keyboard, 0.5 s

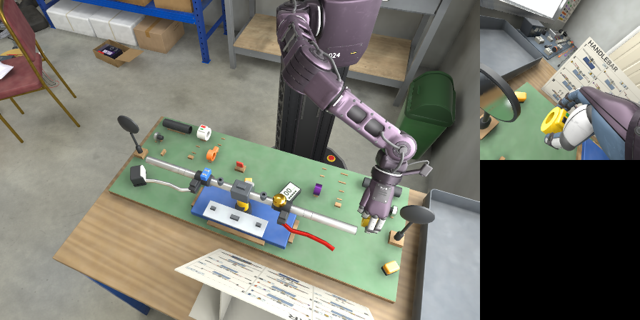R 297 731 343, 0 100 0, -39 0 -92, 40, tips 13 13 105, 20 65 105, 6 66 105, -8 34 48, -18 35 43. Base. Camera 1725, -4 80 59, 100 5 0

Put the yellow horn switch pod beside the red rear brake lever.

> a19 r6 s35 x14
